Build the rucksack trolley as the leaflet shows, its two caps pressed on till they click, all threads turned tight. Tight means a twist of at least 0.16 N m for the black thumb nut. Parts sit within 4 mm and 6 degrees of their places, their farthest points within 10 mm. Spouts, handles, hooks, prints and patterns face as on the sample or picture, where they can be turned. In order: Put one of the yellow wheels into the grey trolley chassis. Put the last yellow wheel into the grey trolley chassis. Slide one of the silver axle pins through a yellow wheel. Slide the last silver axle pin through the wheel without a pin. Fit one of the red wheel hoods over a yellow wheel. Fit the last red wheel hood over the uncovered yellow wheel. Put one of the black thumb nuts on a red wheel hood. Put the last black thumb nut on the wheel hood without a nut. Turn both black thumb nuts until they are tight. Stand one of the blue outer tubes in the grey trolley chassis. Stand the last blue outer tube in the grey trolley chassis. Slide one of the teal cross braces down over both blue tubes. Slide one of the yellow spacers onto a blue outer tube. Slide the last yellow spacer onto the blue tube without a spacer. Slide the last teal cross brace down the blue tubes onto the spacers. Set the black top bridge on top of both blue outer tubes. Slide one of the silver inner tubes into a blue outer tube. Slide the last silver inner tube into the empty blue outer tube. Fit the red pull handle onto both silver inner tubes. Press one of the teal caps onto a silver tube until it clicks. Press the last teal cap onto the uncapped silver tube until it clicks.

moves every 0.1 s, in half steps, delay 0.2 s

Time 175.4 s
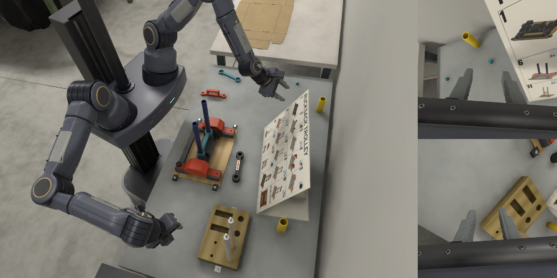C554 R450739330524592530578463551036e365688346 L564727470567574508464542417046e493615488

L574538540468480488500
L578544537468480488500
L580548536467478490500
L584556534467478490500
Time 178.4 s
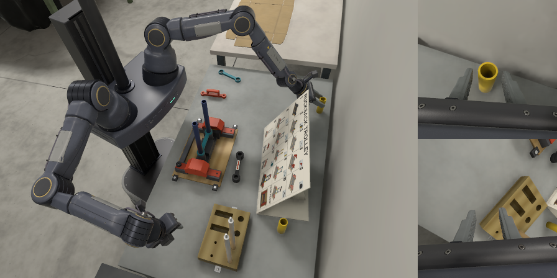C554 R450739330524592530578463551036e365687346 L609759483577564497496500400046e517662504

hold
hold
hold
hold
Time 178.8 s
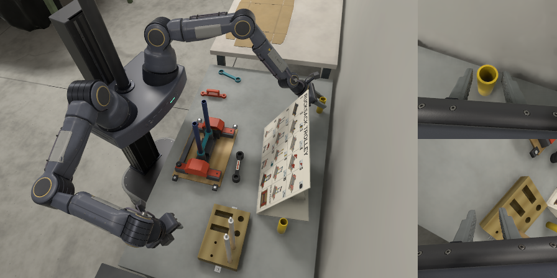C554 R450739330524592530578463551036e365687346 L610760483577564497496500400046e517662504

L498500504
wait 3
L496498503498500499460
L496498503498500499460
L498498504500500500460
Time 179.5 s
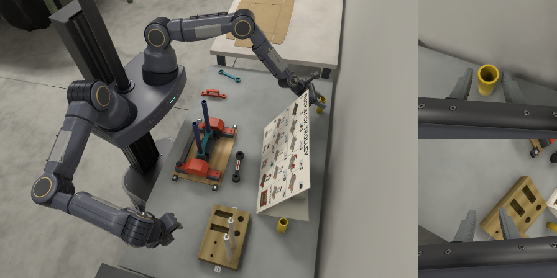C554 R450739330524592530578463551036e365687346 L610760483577564497496500400046e517663505

hold
L499498502500500500460
L497498501500500500470
hold
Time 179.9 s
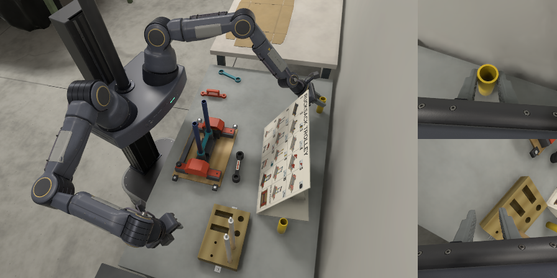C554 R450739330524592530578463551036e365687346 L610760483577564497496500400029e517662505

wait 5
L493480501
L483460498
L458440494e488428505
L431436490499498502500
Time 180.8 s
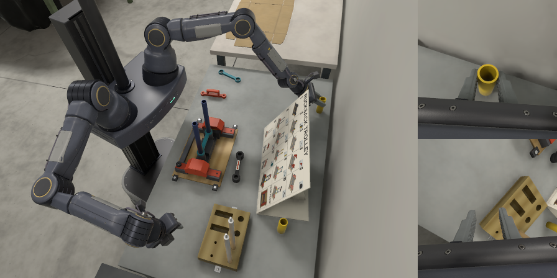C554 R450739330524592530578463551036e365687346 L609757483577564497496500400029e517658506

L414432488499496502500
L406432486501494503500
L403434484
L404436482500494500500
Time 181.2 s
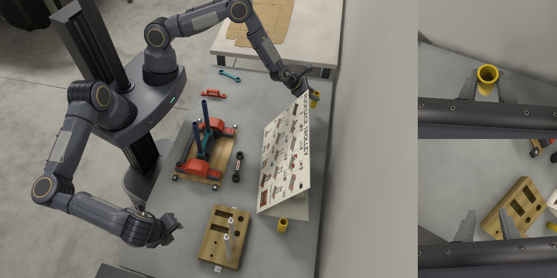C554 R450739331524592530578463551036e365688346 L595744481576565498498500400029e512640508

L404438480500494500500e461426489
L404438478499494502500
L403438475501494503500
L401438474502494501500
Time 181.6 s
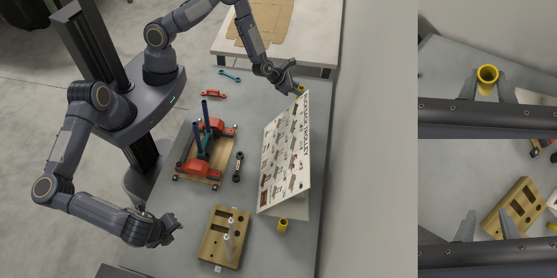C554 R450739331524592530578463551036e365688346 L578733477576565501501500400029e506628508

L402438472502494501500
L406440472500492500500
L404438469500492500500
L405444467500494500500
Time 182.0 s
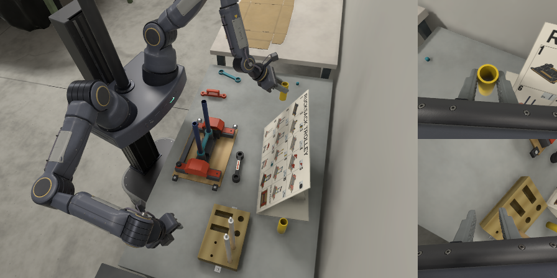C554 R450739330524592530578463551036e365687346 L556719471576565504505500400029e494612505

L403446462500494500500
L400450458500494500500
L400454454500492500500
L402458450
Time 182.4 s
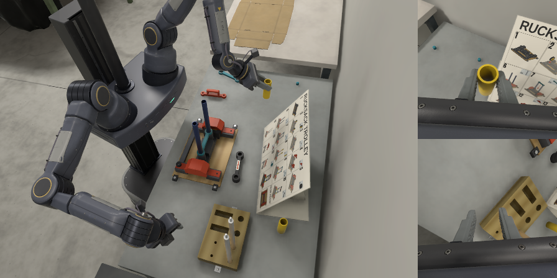C554 R450739330524592530578463551036e365687346 L537707463576565507510500400029e485604503

L404462446500494500500
L404464446500494500500
L401468443500492500500
L405472440500494500500
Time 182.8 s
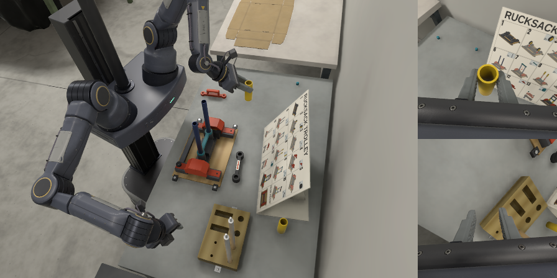C554 R450739330524592530578463551036e365687346 L517699453575565511514500401029e478600495

L406476438500494500500
L407478437
L405478436500496500500
L408480438500496500500
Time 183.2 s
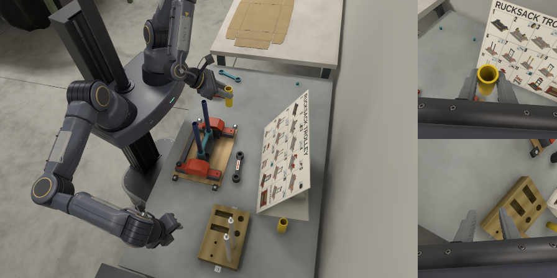C554 R450739330524592530578463551036e365687346 L497693440575565514518500402029e471601483

L407482437498496499500
L409484440499496497500
L423490449
L447498464500498500500e476520459
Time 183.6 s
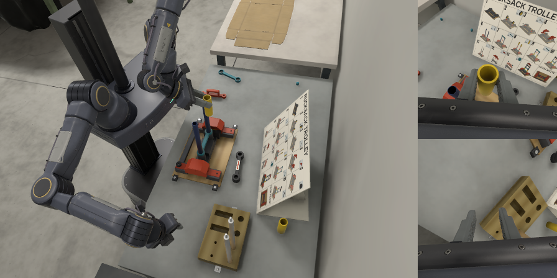C554 R450739330524592530578463551036e365687346 L478689426575564516521500402029e462603469

L471500483
hold
L499498502
hold
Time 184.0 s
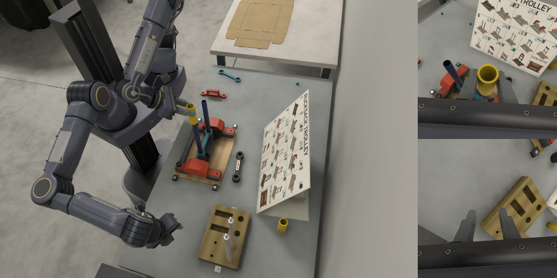C554 R450739330524592530578463551036e365688346 L468689419575564517522500402029e458606464

L501500503
L504504502
L506508501
L506514501
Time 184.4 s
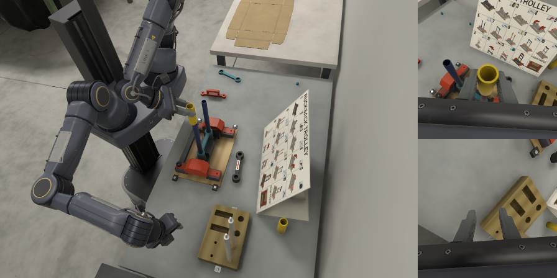C554 R450739330524592530578463551036e365688346 L469689419575564517522500402029e459606463

L503516504
L500512504
L499504502500500500500
hold
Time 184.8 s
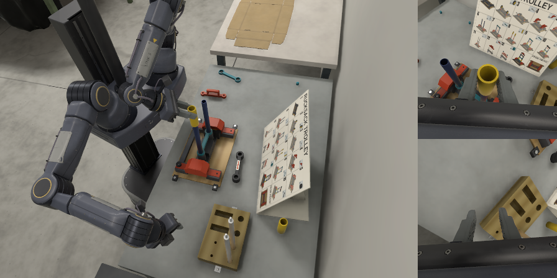C554 R450739330524592530578463551036e365688346 L469692419575564517522500402029e459607462

hold
L498520504
L500546504
L501568503
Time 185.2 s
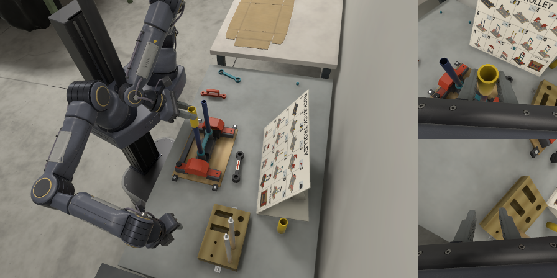C554 R450739330524592530578463551036e365688346 L469692419575564517522501402029e459607462

L499576502e504542457
L498580504e503548454
L498580504e502550456
L499580502
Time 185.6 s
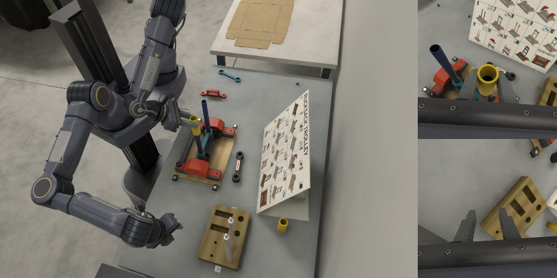C554 R450739330524592530578463551036e365688346 L469709419575564517522501402029e459616453

L501582503
L501582503
L499578502
L499570502
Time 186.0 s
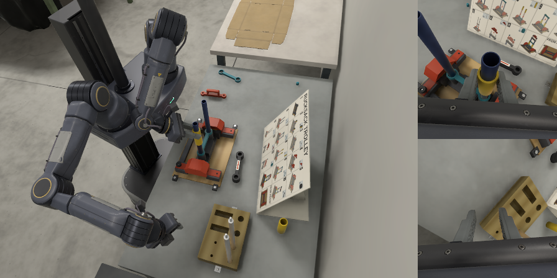C554 R450739330524592530578463551036e365688346 L470725419575564517522501402029e458626445

L499554502e499544475
L499532502
L499516502
hold
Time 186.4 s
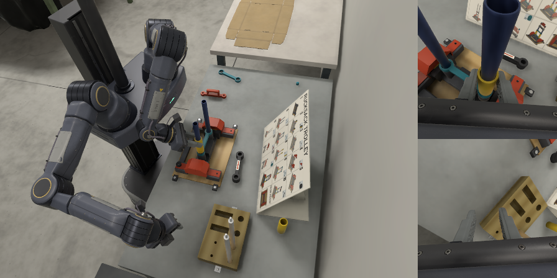C554 R450739330524592530578463551036e365687346 L469737419575564517522501402029e457635439

hold
L501498503500500500516
hold
hold
hold
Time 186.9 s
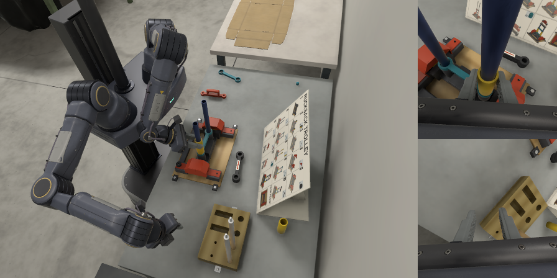C554 R450739330524592530578463551036e365687346 L469738419575564518522501402030e457635439

L499500502
hold
hold
hold
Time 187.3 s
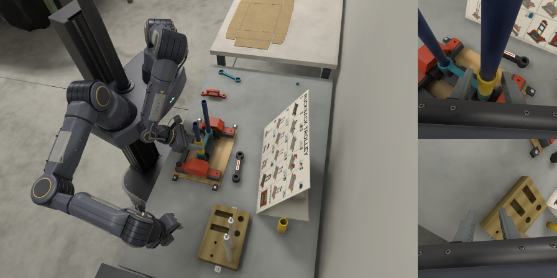C554 R450739330524592530578463551036e365687346 L469738419575564518522501402045e457635439

R524498510497496496511 L479480498500500500505
R550498521494494490500 L458462494
R574496535489488483500 L453448492
R585492545484484478500 L462440494501500503500
R589486550481480475500e533520501 L477418497504502509500e511448535
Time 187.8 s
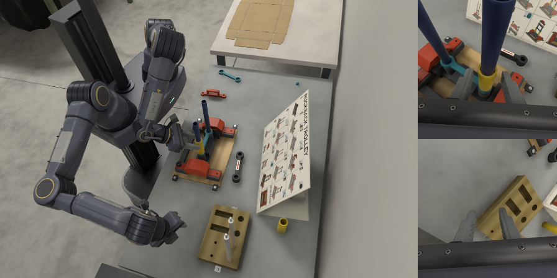C554 R456739333527592529575461554043e369688345 L464733418575564518522501402049e454632440

R584484547480480474500e530520502 L495398502510502516500e534438553
R577484546480480474500e528518503 L509388505512504520500e542432567
R575486543479482476500e528514503 L516388508513504522500e544436572
R574490540477482475500e531516505 L525392522515506523500e548442578
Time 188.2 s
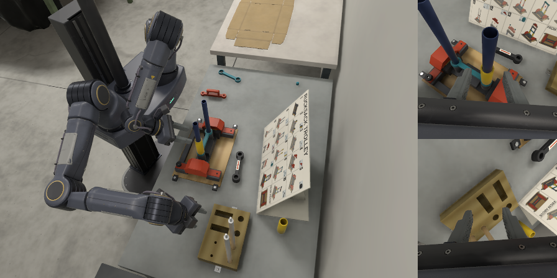C554 R474737342539589521559458569047e375692346 L461715417570569519520507402050e459619450

R576492536477482475500e534518504 L535402538514506525500e550448586
R576496532477482475500 L543428560514506525500e553456594
R578500528477482475500 L552452583515506528500e556462602
R578506524474482476500 L554480597515506528500e555472604
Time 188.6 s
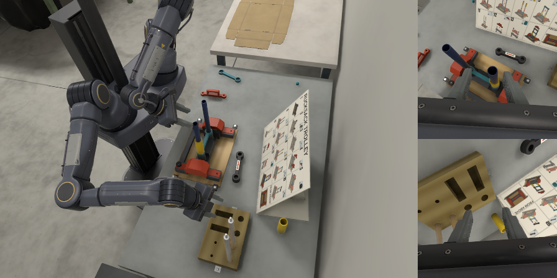C554 R490735350552584514542461582047e382695346 L466695422558578524514519403050e469608468

R580510519473482477500 L555500604514508530500
R580516510473484477500 L552518605515508532500
R580522501473484477500 L549528606515508532500
R578528488473486477500 L547534602512508533500
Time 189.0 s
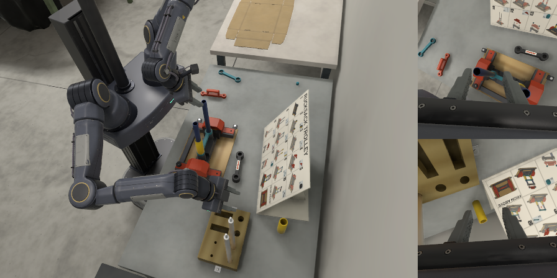C554 R506737354564576507525471592047e392699349 L477692441542586529503531405050e479603490

R578532475472486477500e548532525 L547538602512510533500e530506587
R573538459472486477500e546534528 L547542601511510535500e530512578
R566542446472488479500e546530528 L547546598511510535500e526516567
R552540450479492485500 L544548594510510534500e525518560
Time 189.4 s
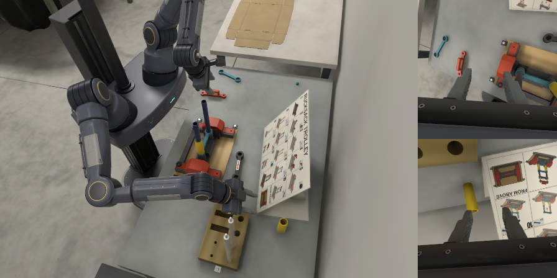C554 R523744350575566501511487599047e401705353 L487699462523591535488538408050e484603508

R543538464486494488500 L546554595509510536500
R525522481492498494500 L545556592508510538500
L546558591508510538500
L545558588506510537500
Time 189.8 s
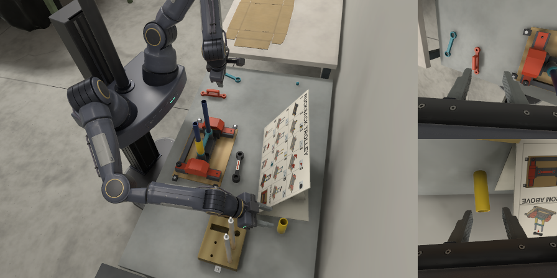C554 R533752342581558498504499600047e409708358 L497710481502592540472539412050e490608520

L544560585505510534500
L543562583503510533500e545562534
L545564584502510535500
L543566583502508535500
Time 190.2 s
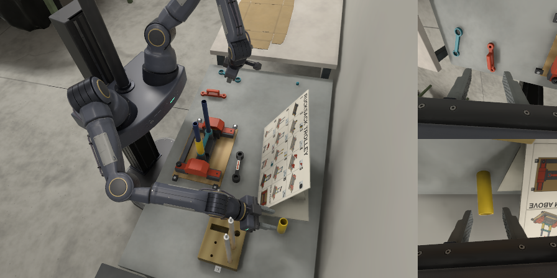C554 R534752341582558497504500600047e409708358 L505721497483588544459534416050e496615525

L541566582502508532500
L539570583502508532500
L534572583500508531500e536590525
L529574580498506530500
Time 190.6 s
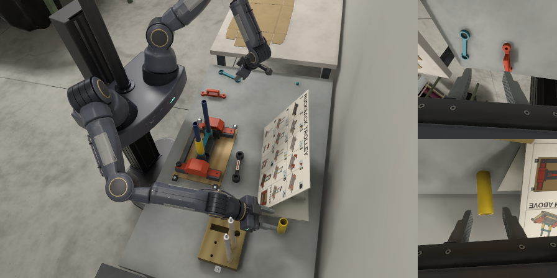C554 R534752341582558497504500600047e409708358 L515736516463580547445522419050e507634532

L523576579499506529500
L512580578500506527500
L499580572499506524500
L488572559498504517500
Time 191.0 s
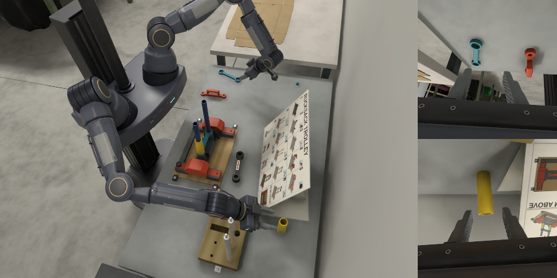C554 R534752341582558497504500600047e409708358 L521752533447570548439508421050e513653536

L481558542499502511500
L484532523
hold
L498498499
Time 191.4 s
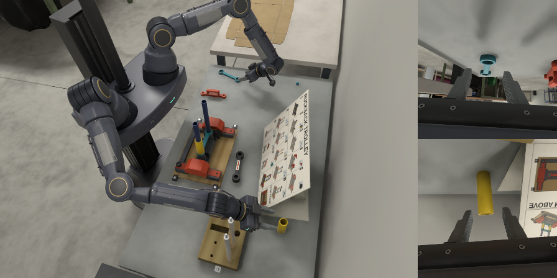C554 R534752341582558497504500600047e409708358 L519766544440564548437499422050e514665538

hold
hold
hold
R496498498 L498498499
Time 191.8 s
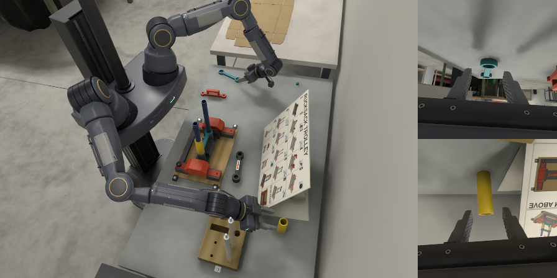C554 R534752341582558497504500600047e409708358 L519766544441564548437500423050e514665538

L499498497
hold
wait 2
R512508499
R524518497501500498500
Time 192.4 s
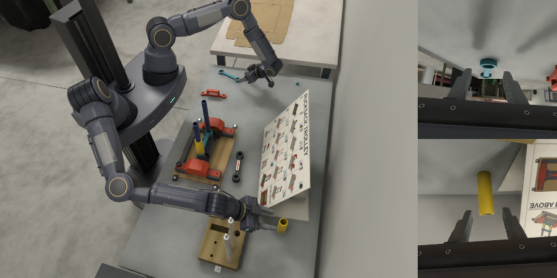C554 R534752341582558497504500600047e409708358 L519766543441564548437500423050e514665538

R536524496
R536524496
R532522498
R524518501
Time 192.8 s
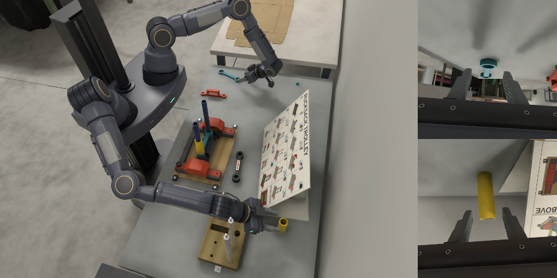C554 R539756340582557497504499600047e418709363 L519766543441564548437500423050e514665538

R513508500498500499500
R504502500
hold
hold
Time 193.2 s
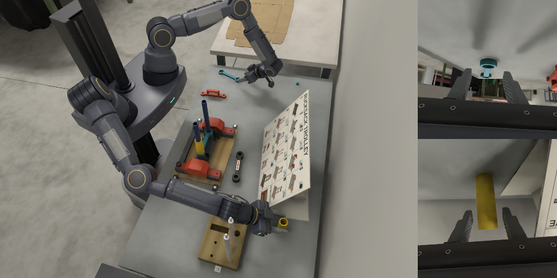C554 R544759340582557497504500600047e423710367 L519766543441564548437500423050e514665538

R497498501500500500460
R497498501500500500460
R496498500500500500460
R496498500500500500460
R497498501500500500470
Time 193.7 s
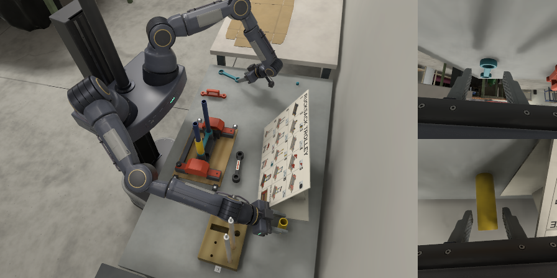C554 R544760340582557497504500600045e423710367 L519766543441564548437500423050e514665538

hold
hold
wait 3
R493474501
R483450503
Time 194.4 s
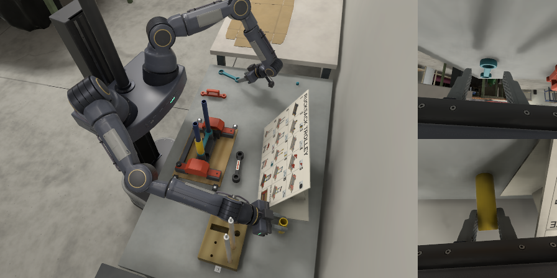C554 R544760340582557497504500600029e423710367 L519766543441564548437500423050e514665538

R459428506500498500500
R435426514499494502500e423476445
R415430517496492503500e410478447
R409434521495490504500e408478455
